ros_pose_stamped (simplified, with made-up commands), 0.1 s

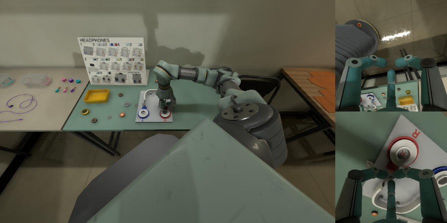R 411 -317 39, -1 0 -100, 63 78 -1, 17, tips 0 -17 133, 15 7 132, -14 9 133. L 315 369 199, 0 0 -100, 43 91 0, 22, tips 0 19 133, 17 -10 132, -17 -9 133. Base. Head -41 55. Camera 78 -47 584, 42 -37 -82, -66 -75 0
right_pose: {position: {x: 0.4105, y: -0.3170, z: 0.0386}, orientation: {x: -0.335, y: -0.942, z: 0.003, w: 0.002}}
right_gripper: {position: 0.0171}
right_thumb: {thumb_x: 0.0000, thumb_y: -0.0167, thumb_z: 0.1326}
right_index: {index_x: 0.0150, index_y: 0.0066, index_z: 0.1323}
right_middle: {middle_x: -0.0141, middle_y: 0.0088, middle_z: 0.1326}
left_pose: {position: {x: 0.3146, y: 0.3693, z: 0.1993}, orientation: {x: -0.218, y: -0.976, z: 0.000, w: 0.001}}
left_gripper: {position: 0.0222}
left_thumb: {thumb_x: 0.0000, thumb_y: 0.0191, thumb_z: 0.1326}
left_index: {index_x: 0.0167, index_y: -0.0095, index_z: 0.1324}
left_middle: {middle_x: -0.0167, middle_y: -0.0093, middle_z: 0.1329}
base: {forward: 0.0000, left: 0.0000, turn_left: 0.000}
head: {pan: -0.718, tilt: 0.967}

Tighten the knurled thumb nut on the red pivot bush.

right_pose: {position: {x: 0.4099, y: -0.3172, z: 0.0425}, orientation: {x: -0.138, y: -0.990, z: 0.003, w: 0.002}}
right_gripper: {position: 0.0257}
right_thumb: {thumb_x: 0.0000, thumb_y: -0.0204, thumb_z: 0.1326}
right_index: {index_x: 0.0183, index_y: 0.0088, index_z: 0.1322}
right_middle: {middle_x: -0.0169, middle_y: 0.0110, middle_z: 0.1325}
left_pose: {position: {x: 0.3144, y: 0.3694, z: 0.1993}, orientation: {x: -0.218, y: -0.976, z: 0.000, w: 0.001}}
left_gripper: {position: 0.0224}
left_thumb: {thumb_x: 0.0000, thumb_y: 0.0181, thumb_z: 0.1327}
left_index: {index_x: 0.0168, index_y: -0.0096, index_z: 0.1324}
left_middle: {middle_x: -0.0164, middle_y: -0.0091, middle_z: 0.1328}
base: {forward: 0.0000, left: -0.0002, turn_left: 0.000}
head: {pan: -0.716, tilt: 0.967}
